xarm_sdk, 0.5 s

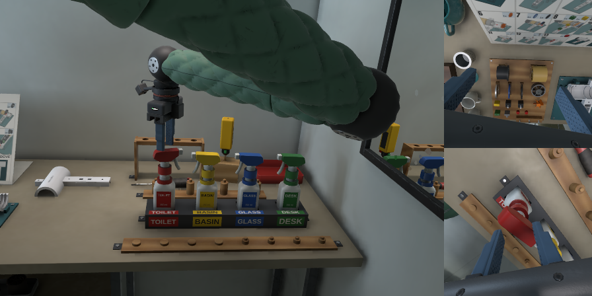R 668 -268 1034, 0 0 -100, 96 -26 0, 40. L 716 569 1107, 0 0 -100, 0 -100 0, 110. Base. Camera -257 -467 1383, 93 5 -35, 8 -99 7
right.set_servo_cartesian([668.5, -267.6, 1034.3, 180.0, 0.1, 74.7])
right.set_gripper_position(307)
left.set_servo_cartesian([716.5, 569.4, 1106.9, 179.9, 0.1, 0.0])
left.set_gripper_position(850)
base.move(0.0, 0.0, 0.0)

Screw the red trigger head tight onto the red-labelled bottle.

right.set_servo_cartesian([668.5, -267.6, 1005.0, 180.2, 0.2, 110.5])
left.set_servo_cartesian([716.5, 569.6, 1106.9, 179.9, 0.2, 0.0])
